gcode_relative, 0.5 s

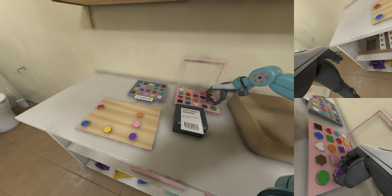R 450 -539 31, 2 0 -100, 100 5 2, 24, tips 15 28 124, 24 65 125, 7 67 126. L 418 363 84, 0 0 -100, -100 0 0, 96, tips 15 12 123, 21 -106 124, 4 -106 125. Base. Head -24 38. Camera 217 -35 380, 72 -32 -62, -41 -91 0

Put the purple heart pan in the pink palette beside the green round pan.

T1 G91 G1 X-0.2 Y0.1 Z-0.5 A0.0 B0.0 C0.0 S30.3
T1 M100 (thumb) -0.2 -5.2 0.4
T1 M100 (index) 0.3 4.8 0.6
T1 M100 (middle) 0.0 4.8 0.4
